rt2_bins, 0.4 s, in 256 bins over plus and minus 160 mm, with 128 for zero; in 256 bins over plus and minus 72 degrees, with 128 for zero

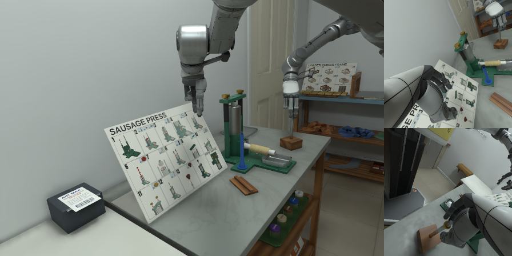R 469 -220 902, 0 0 -100, -31 95 0, 31, tips 15 28 134, 25 75 136, 7 74 135, -11 43 72. L 592 301 1023, -1 0 -100, -70 71 1, 45, tips 14 -20 134, 26 -82 136, 6 -81 135, -10 -43 71. Base. Camera 108 899 1202, 63 -72 -30, -77 -64 -7

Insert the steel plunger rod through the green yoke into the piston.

0 128 128 113 128 128 128 179 128 128 128 128 128 128 128 128 128 128 128 128 128 128 128 128 128 128 144 128 128 128 128 128 128 128 128 128 128 128 128 128 128 128
